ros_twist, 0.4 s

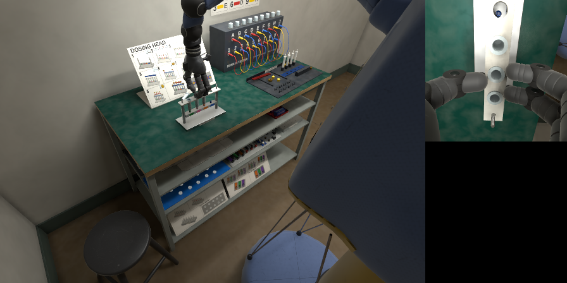R 723 19 944, -1 -1 -100, -100 8 1, 19, tips 0 -22 159, 15 20 160, -15 20 160. Base. Camera 26 554 1474, 54 -49 -68, -67 -74 -1

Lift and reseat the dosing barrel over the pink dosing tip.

twist: {linear: {x: -0.002, y: -0.001, z: -0.035}, angular: {x: 0.00, y: 0.00, z: 0.00}}
gripper: {position: 0.019}
thumb: {thumb_x: 0.000, thumb_y: 0.000, thumb_z: 0.000}
index: {index_x: 0.000, index_y: 0.000, index_z: 0.000}
middle: {middle_x: 0.000, middle_y: 0.000, middle_z: 0.000}
cmd_vel: {linear: {x: 0.000, y: 0.000}, angular: {z: 0.000}}
